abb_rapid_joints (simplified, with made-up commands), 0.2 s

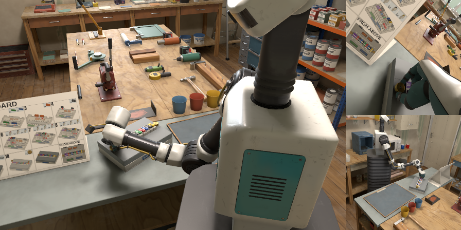R joints 18 13 88 -16 -82 50, 502 -400 75, 0 -1 -100, 61 -80 0, 9, tips 14 30 124, 16 63 125, 7 45 63, -10 42 56, -22 42 51. Torso joints 454. Base. Camera 68 464 812, 17 -83 -53, -98 -20 -1
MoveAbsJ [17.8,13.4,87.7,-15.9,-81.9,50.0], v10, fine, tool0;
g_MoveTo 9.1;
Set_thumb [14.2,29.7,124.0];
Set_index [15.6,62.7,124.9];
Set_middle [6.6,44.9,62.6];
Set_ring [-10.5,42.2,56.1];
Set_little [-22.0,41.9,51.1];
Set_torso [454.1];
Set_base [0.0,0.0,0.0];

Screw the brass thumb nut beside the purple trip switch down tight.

MoveAbsJ [18.0,13.2,87.6,-16.0,-81.9,50.1], v20, fine, tool0;
g_MoveTo 12.2;
Set_thumb [11.0,26.6,123.5];
Set_index [15.6,65.7,124.9];
Set_middle [6.6,44.2,63.3];
Set_ring [-10.3,42.2,56.0];
Set_little [-21.4,41.5,51.2];
